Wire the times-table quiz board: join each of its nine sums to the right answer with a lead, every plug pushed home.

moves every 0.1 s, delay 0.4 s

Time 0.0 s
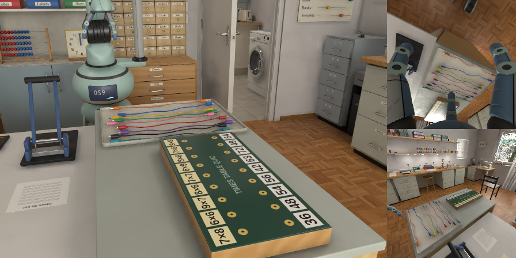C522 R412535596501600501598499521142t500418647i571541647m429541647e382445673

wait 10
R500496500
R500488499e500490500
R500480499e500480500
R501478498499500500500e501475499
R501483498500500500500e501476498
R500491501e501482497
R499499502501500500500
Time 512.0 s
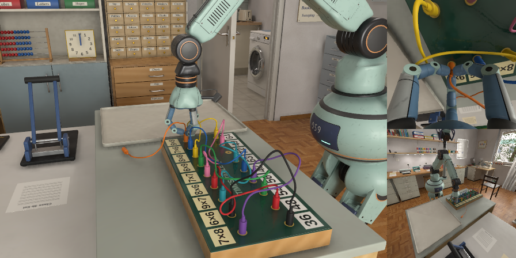C522 R498595471500600500449500414008t500488633i510506633m489506633e560472487

R500499500t500509492i487492488m513492488
Rt500498498i499499496m502499496
Rt500491500i508504499m493504499
Rt500489501i509506500m492505500
Rt500491501i510506501m491505501
Rt500496500i505503501m496503501
Ri501501501
Rt500501500
hold
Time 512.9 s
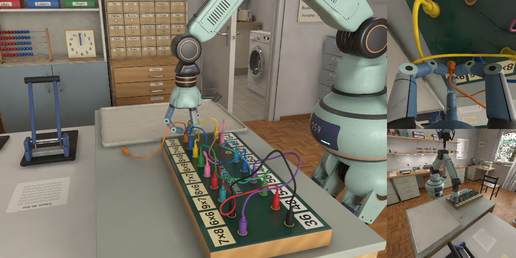C522 R498595471500600500449500414014t500484632i512507631m487507631e560472487

R500498500
R500492500
R500483501
R500472501
R499463500499498500500
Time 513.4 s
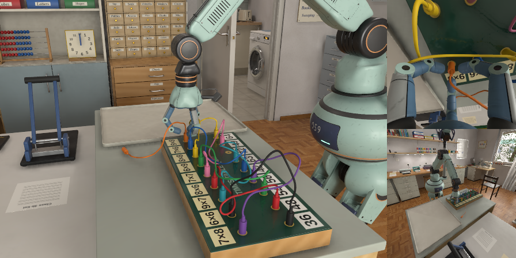C522 R498595471500600500449500414027t500479633i519511633m481511632e560472487

R497459500500487500500
R492460500500475499500
R481469498500466499500
R470481498500460500500
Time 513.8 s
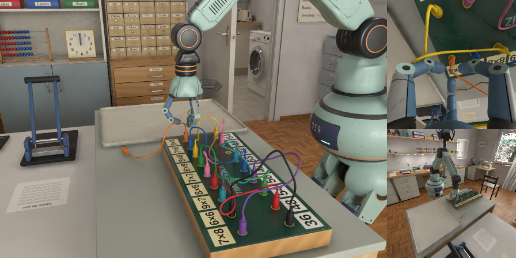C522 R498587471500600500449500414027t500479633i519511633m481511632e563468487

R460492497500457500500
R455498496501457500500
R456503496501457500500
R458508496500458501500
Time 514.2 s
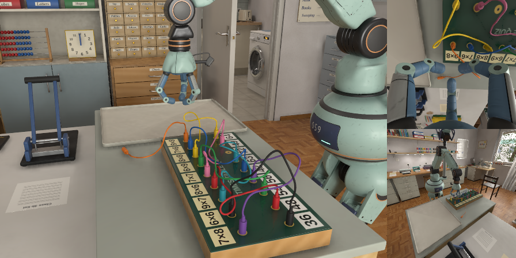C522 R492570470500600499487499401027t500479633i519511633m481511632e566463489

R462515497500465501500
R465522497500473501500
R470533497499486504500
R474542498498496507500
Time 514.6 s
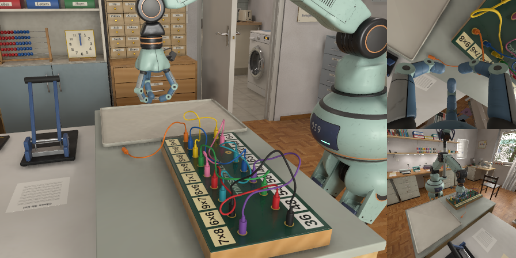C522 R473569469501600500550499414027t500479633i519511633m481511632e555478488

R480543498498500508500
R484541498499500507500
R488531499499500505500
R492522499499501504500
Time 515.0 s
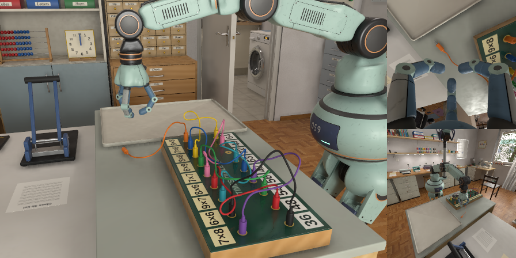C522 R459581467498600499576501435027t500479633i519511633m481511632e545502486

R496510499
hold
R500500500500500501500
hold
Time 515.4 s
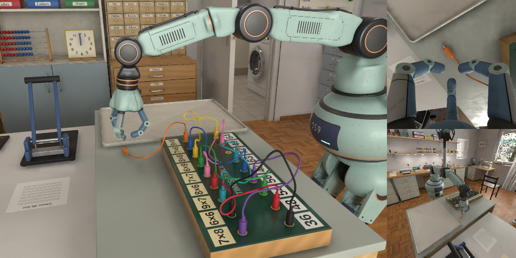C522 R453596467491600497576505435027t500479633i519511633m481511632e542515486

hold
R498506503502496500500
R496513505504491501500
R495518506505490502500
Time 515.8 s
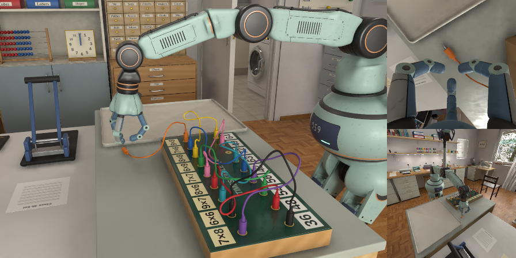C522 R452599466488599497575507434027t500479633i519511633m481511632e542516486

R496518505505491502500
R498517503504494502500
R499515502503498501500
R499511500
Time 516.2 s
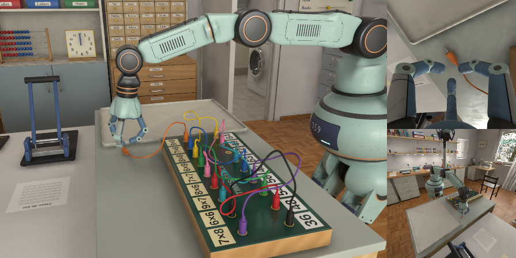C522 R451603468487599499580510441027t500479633i519511633m481511632e542519486

R499509500501500499500
R499504500
hold
hold
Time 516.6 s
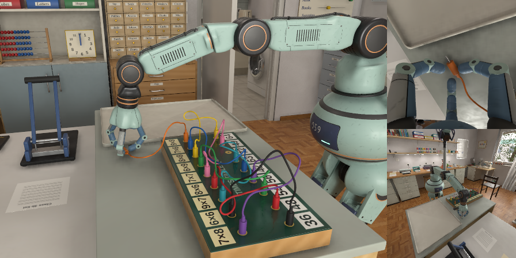C522 R450609469485599504584514448027t500479633i519511633m481511632e542525486

R500502500i501500501
R501503500
Ri502500501
hold
